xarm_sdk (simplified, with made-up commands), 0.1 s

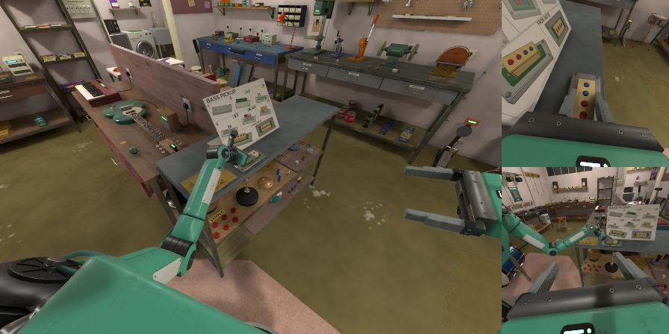R 472 -199 1157, 17 95 -26, 98 -15 10, 110. L 780 270 890, 78 -35 -52, -41 -91 -1, 35. Base. Camera 129 27 1446, 70 25 -67, 34 -94 0
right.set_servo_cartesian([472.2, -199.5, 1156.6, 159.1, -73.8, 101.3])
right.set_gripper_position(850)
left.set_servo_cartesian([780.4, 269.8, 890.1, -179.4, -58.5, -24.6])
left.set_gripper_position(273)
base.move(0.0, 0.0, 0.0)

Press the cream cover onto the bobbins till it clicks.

right.set_servo_cartesian([473.8, -198.9, 1156.2, 159.4, -73.7, 101.1])
left.set_servo_cartesian([781.0, 269.7, 873.7, -180.0, -56.9, -24.1])
left.set_gripper_position(206)
